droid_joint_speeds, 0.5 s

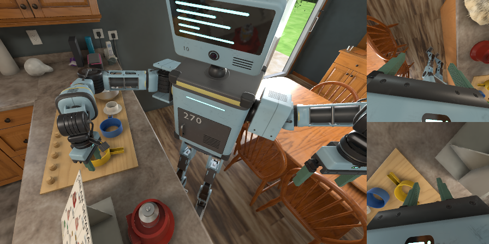R joints 107 51 -91 98 -83 94 -66, 469 -284 203, 1 2 -100, 92 39 1, 44. L joints 16 116 22 115 128 -104 63, 271 403 388, 0 0 -100, 49 -87 0, 110. Torso joints 514. Base. Camera 652 164 797, -66 -30 -69, -47 88 6

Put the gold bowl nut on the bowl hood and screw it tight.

[-0.14, 0.54, -0.09, -0.09, -0.16, -0.18, -1.21, 0.60, 0.01, 0.00, 0.00, 0.00, 0.00, -0.01, 0.00, 0.00, -0.002, 0.000, 0.000, 0.000]
